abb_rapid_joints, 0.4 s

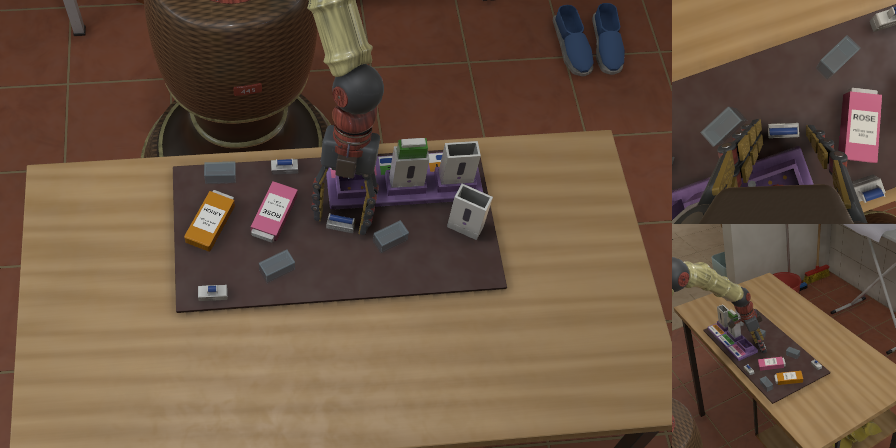R joints -14 5 48 81 -18 33 52, 639 101 858, 26 -11 -96, -40 -92 0, 71. Torso joints 134. Camera 1551 -171 2442, -49 14 -86, 21 98 4
MoveAbsJ [-13.8,5.1,48.4,81.0,-18.1,33.3,51.7], vmax, fine, tool0;
g_MoveTo 71.3;
Set_torso [134.0];

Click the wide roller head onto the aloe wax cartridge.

MoveAbsJ [-13.8,5.2,48.5,80.9,-18.3,33.0,51.8], vmax, fine, tool0;
g_MoveTo 37.0;
